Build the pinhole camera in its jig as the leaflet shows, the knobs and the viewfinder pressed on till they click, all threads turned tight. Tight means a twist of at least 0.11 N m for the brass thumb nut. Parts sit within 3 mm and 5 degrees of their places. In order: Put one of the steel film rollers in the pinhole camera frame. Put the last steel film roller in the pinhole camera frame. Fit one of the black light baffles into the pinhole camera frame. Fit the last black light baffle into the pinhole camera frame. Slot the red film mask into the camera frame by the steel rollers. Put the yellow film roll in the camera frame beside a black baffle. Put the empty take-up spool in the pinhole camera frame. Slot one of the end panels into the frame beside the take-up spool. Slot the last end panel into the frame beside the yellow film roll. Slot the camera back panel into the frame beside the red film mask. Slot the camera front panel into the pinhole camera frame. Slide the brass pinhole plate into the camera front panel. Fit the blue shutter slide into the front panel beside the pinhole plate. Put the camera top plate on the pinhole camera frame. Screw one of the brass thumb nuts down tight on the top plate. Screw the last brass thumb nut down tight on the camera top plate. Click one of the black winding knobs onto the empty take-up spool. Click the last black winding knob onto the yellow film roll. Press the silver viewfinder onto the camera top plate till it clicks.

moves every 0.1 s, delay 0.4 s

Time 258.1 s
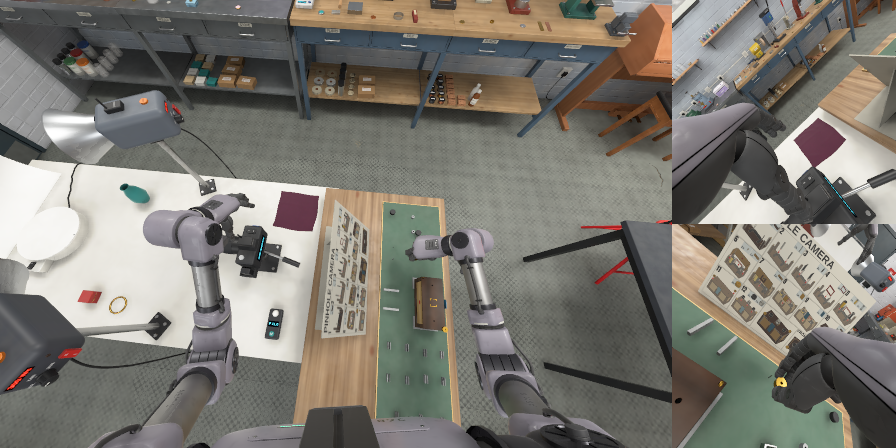C569 R576702292501600501400501497009t515534624i521558625m505558625r488542556l472540551e595643216 L430654313500600500470500405096t515512623i526395624m505394625r484394622l460398603e430648223 E497569

R504501491499492500500
R501500498
hold
R500500500
hold
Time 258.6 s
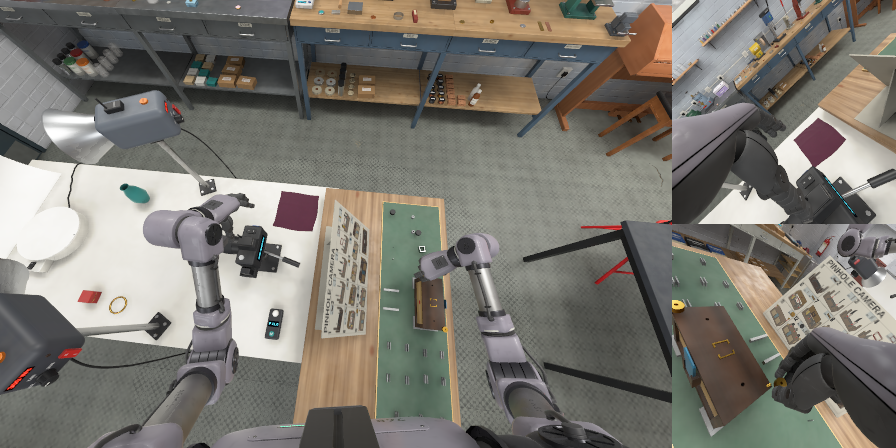C569 R581702279501600501408501461009t515534624i521558625m505558625r488542556l472540551e597642213 L430654313500600500470500405096t515512623i526395624m505394625r484394622l460398603e430648223 E497569

R500501499500500501500
R499502498
R499503499
R500503500
R500504500
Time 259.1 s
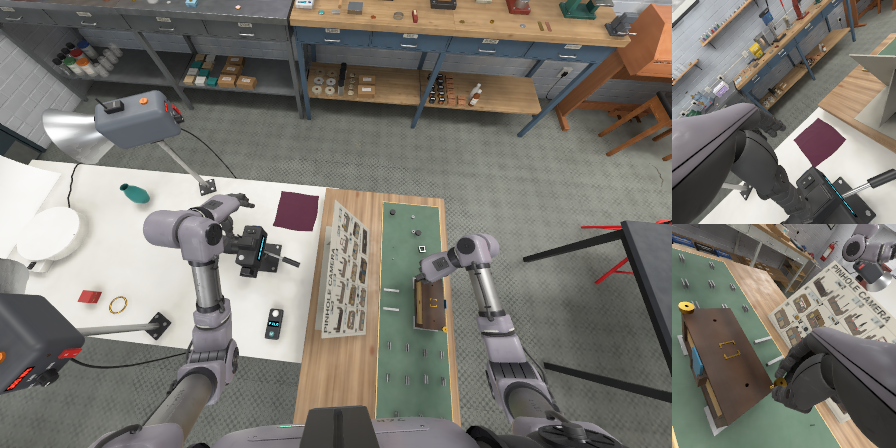C569 R581702279500600500408500460009t515534624i521558625m505558625r488542556l472540551e597642213 L430654314500600500470500405096t515512623i526395624m505394625r484394622l460398603e430648223 E497569

R500504500
R500504500
R500504500
R500505500
R500504500
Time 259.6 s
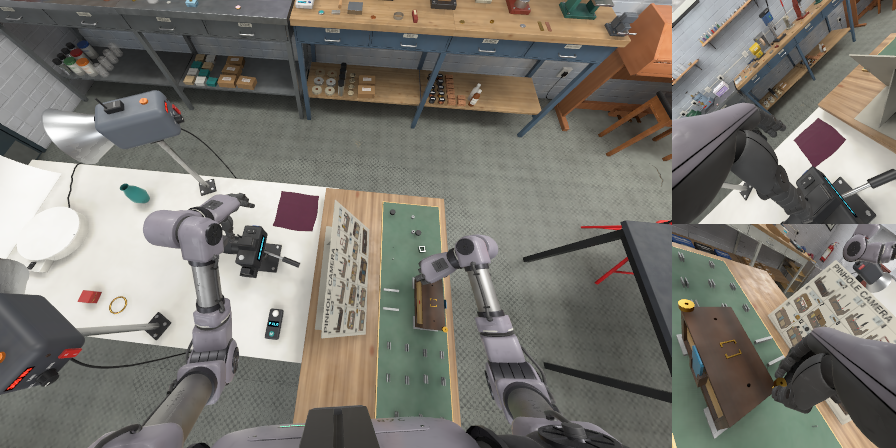C569 R581704278500600500408500460009t515534624i521558625m505558625r488542556l472540551e596643213 L430654313500600500470500405096t515512623i526395624m505394625r484394622l460398603e430648223 E497569

R500502500
R500500500
hold
hold
hold
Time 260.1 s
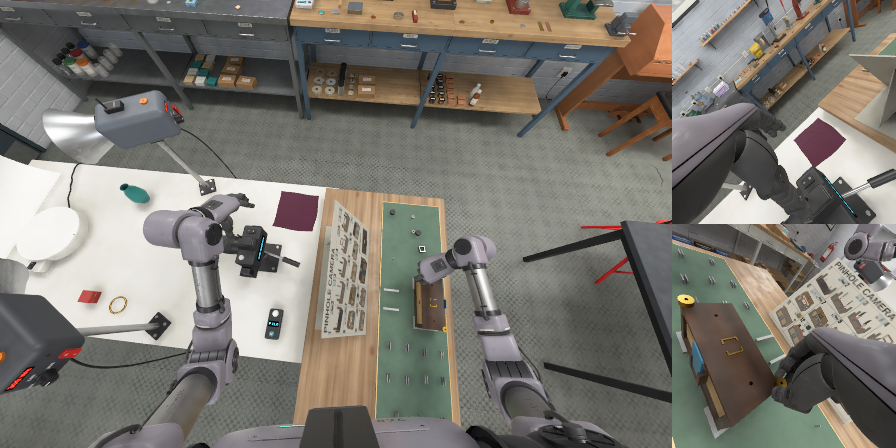C569 R581705278500600500408500460009t515534624i521558625m505558625r488542556l472540551e595643213 L430654313500600500470500405096t515512623i526395624m505394625r484394622l460398603e430648223 E497569

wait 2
R500500500500503500500
R500500500500509500500
R500500500500521500500
R500500500500536500500
R500500499500547500500
R500500499501551500500
R500501500501550500500
R499501500501550500500
